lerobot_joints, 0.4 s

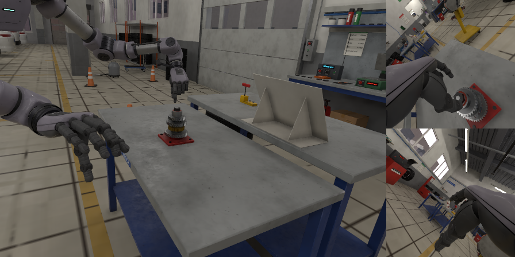R joints -8 2 120 145 36 -149, 537 -239 259, 66 -27 -70, 68 -19 71, 96, tips 15 -12 123, 26 105 124, 5 106 125, -16 106 122, -40 102 103. L joints 15 51 82 82 -85 -66, 468 502 217, 1 1 -100, -48 88 1, 41, tips 16 -8 124, 24 -84 126, 5 -44 72, -11 -41 64, -27 -39 57. Torso joints 593. Base. Camera 768 -604 484, -17 92 -34, 98 20 7
{"right_j1.pos": -8.0, "right_j2.pos": 1.9, "right_j3.pos": 119.9, "right_j4.pos": 145.3, "right_j5.pos": 36.0, "right_j6.pos": -149.3, "right_grip.pos": 100, "right_thumb_x.pos": 15.0, "right_thumb_y.pos": -12.0, "right_thumb_z.pos": 123.1, "right_index_x.pos": 25.9, "right_index_y.pos": 105.4, "right_index_z.pos": 124.4, "right_middle_x.pos": 5.0, "right_middle_y.pos": 106.2, "right_middle_z.pos": 125.3, "right_ring_x.pos": -16.1, "right_ring_y.pos": 106.2, "right_ring_z.pos": 121.7, "right_little_x.pos": -39.7, "right_little_y.pos": 102.0, "right_little_z.pos": 103.2, "left_j1.pos": 15.1, "left_j2.pos": 50.6, "left_j3.pos": 82.0, "left_j4.pos": 82.4, "left_j5.pos": -84.7, "left_j6.pos": -66.4, "left_grip.pos": 42, "left_thumb_x.pos": 16.0, "left_thumb_y.pos": -8.4, "left_thumb_z.pos": 124.4, "left_index_x.pos": 23.9, "left_index_y.pos": -84.4, "left_index_z.pos": 125.6, "left_middle_x.pos": 5.0, "left_middle_y.pos": -43.6, "left_middle_z.pos": 72.3, "left_ring_x.pos": -11.4, "left_ring_y.pos": -41.2, "left_ring_z.pos": 63.9, "left_little_x.pos": -27.3, "left_little_y.pos": -38.8, "left_little_z.pos": 57.5, "t1.pos": 593.5, "forward.pos": 0.0, "left.pos": 0.0, "turn_left.pos": 0.0}

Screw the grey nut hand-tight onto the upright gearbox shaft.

{"right_j1.pos": -8.0, "right_j2.pos": 1.8, "right_j3.pos": 119.9, "right_j4.pos": 145.2, "right_j5.pos": 36.0, "right_j6.pos": -149.3, "right_grip.pos": 100, "right_thumb_x.pos": 15.0, "right_thumb_y.pos": -11.9, "right_thumb_z.pos": 123.1, "right_index_x.pos": 25.9, "right_index_y.pos": 105.4, "right_index_z.pos": 124.4, "right_middle_x.pos": 5.0, "right_middle_y.pos": 106.2, "right_middle_z.pos": 125.3, "right_ring_x.pos": -16.1, "right_ring_y.pos": 106.2, "right_ring_z.pos": 121.8, "right_little_x.pos": -39.7, "right_little_y.pos": 102.0, "right_little_z.pos": 103.2, "left_j1.pos": 1.5, "left_j2.pos": 63.3, "left_j3.pos": 100.1, "left_j4.pos": 93.2, "left_j5.pos": -73.4, "left_j6.pos": -55.1, "left_grip.pos": 49, "left_thumb_x.pos": 15.4, "left_thumb_y.pos": -4.1, "left_thumb_z.pos": 124.2, "left_index_x.pos": 24.4, "left_index_y.pos": -88.5, "left_index_z.pos": 125.5, "left_middle_x.pos": 5.0, "left_middle_y.pos": -43.3, "left_middle_z.pos": 73.7, "left_ring_x.pos": -11.6, "left_ring_y.pos": -40.5, "left_ring_z.pos": 65.3, "left_little_x.pos": -27.4, "left_little_y.pos": -38.1, "left_little_z.pos": 59.1, "t1.pos": 593.4, "forward.pos": -0.1, "left.pos": -0.1, "turn_left.pos": 0.0}
